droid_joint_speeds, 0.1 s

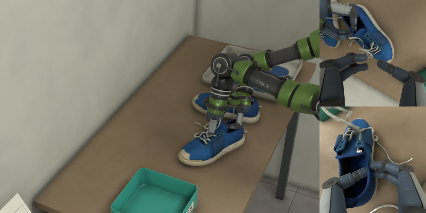R joints -14 12 52 57 -78 12, 498 38 53, 37 55 -75, 82 -57 -1, 1, tips 0 -13 126, 12 3 128, -12 7 130. L joints -12 1 93 -23 -98 -60, 495 146 145, 23 -26 -94, -25 92 -31, 18, tips 0 17 129, 12 -19 130, -12 -16 130. Torso joints 822. Base. Camera 23 1438 1213, 37 -72 -59, -89 -45 -1

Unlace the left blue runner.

[0.00, 0.00, 0.00, 0.00, 0.00, 0.00, 1.00, 0.000, 0.000, 0.000, 0.000, 0.000, 0.000, 0.000, 0.000, 0.000, -0.04, -0.01, 0.20, -0.02, -0.16, -0.12, 0.72, 0.000, -0.010, 0.004, 0.000, 0.014, 0.000, 0.000, 0.000, 0.000, 0.000, 0.000, 0.000, 0.00]
